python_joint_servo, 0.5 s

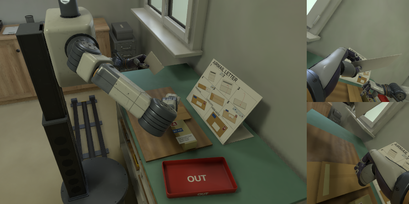R joints 62 55 -102 107 53 -5 8, 470 -103 85, 17 30 -94, 46 82 35, 0, tips 21 44 80, 17 48 125, 6 44 75, -10 40 66, -22 39 60. L joints -22 33 -17 125 -5 11 98, 412 94 256, 34 -94 -3, -87 -30 -38, 0, tips 16 -42 123, 27 -53 124, 6 -53 123, -11 -42 56, -22 -41 51. Torso joints 792. Base. Camera 58 -1005 854, 27 76 -60, 95 -32 2
right.servo_j([1.074, 0.958, -1.786, 1.874, 0.931, -0.092, 0.142])
right.gripper.move(0.000)
right.move_thumb(0.021, 0.044, 0.080)
right.move_index(0.017, 0.048, 0.125)
right.move_middle(0.006, 0.044, 0.075)
right.move_ring(-0.010, 0.040, 0.066)
right.move_little(-0.022, 0.039, 0.060)
left.servo_j([-0.382, 0.573, -0.291, 2.181, -0.083, 0.187, 1.714])
left.gripper.move(0.000)
left.move_thumb(0.016, -0.042, 0.123)
left.move_index(0.027, -0.053, 0.124)
left.move_middle(0.006, -0.053, 0.123)
left.move_ring(-0.011, -0.042, 0.056)
left.move_little(-0.022, -0.041, 0.051)
torso.move(0.792)
base.move(0.000, 0.000, 0.000)

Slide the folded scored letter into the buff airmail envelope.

right.servo_j([0.999, 0.932, -1.763, 1.806, 0.894, -0.059, 0.133])
left.servo_j([-0.364, 0.593, -0.486, 2.305, 0.259, -0.221, 2.016])
left.move_thumb(0.018, -0.072, 0.107)
left.move_index(0.020, -0.039, 0.117)
left.move_middle(0.004, -0.033, 0.109)
left.move_ring(-0.011, -0.043, 0.056)
left.move_little(-0.021, -0.042, 0.052)
